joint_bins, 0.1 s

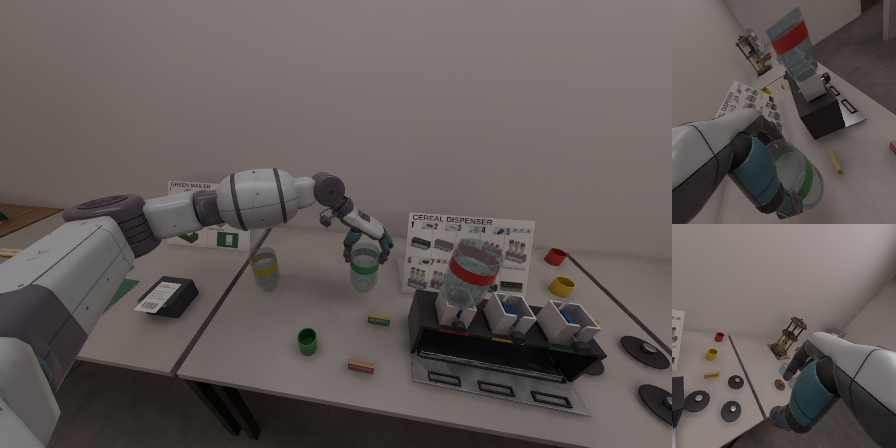R joints 151 98 -100 133 -123 92 -118, 523 -545 485, 21 -14 -97, 80 -55 25, 30, tips 22 23 153, 22 93 155, 9 54 93. L joints 97 54 -78 103 94 -56 -23, 707 153 214, 0 0 -100, -39 92 -1, 81, tips 22 -6 154, 30 -107 155, 6 -109 155. Torso joints 483. Base. Camera 195 35 686, 76 33 -56, 39 -92 0

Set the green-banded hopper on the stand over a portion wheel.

128 128 128 128 128 128 128 65 128 128 128 128 128 128 128 128 128 132 118 127 122 127 126 131 143 128 128 128 128 128 128 128 128 128 128 128 128 128
